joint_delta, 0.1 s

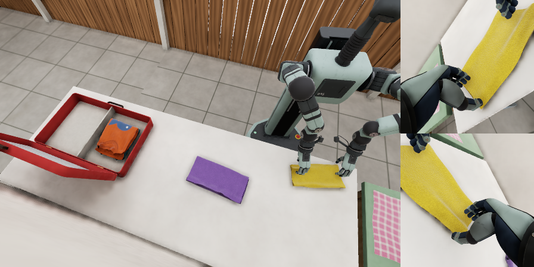R joints 127 10 35 125 34 25 2, 447 -93 45, -7 0 -100, 99 14 -7, 50, tips 13 8 104, 18 71 105, 3 71 105, -10 71 102. L joints 118 21 49 127 53 29 3, 434 100 45, -7 1 -100, -99 10 7, 50, tips 12 -8 104, 18 -71 105, 3 -71 105, -11 -71 102. Torso joints 687. Base. Camera 886 -561 1082, -48 -6 -87, -12 99 0

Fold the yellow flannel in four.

R531514506509496472479501t500500500i500500500m500500500r500500500 L529513508515507482504501t500500500i500499500m500500500r500500500 B500500500
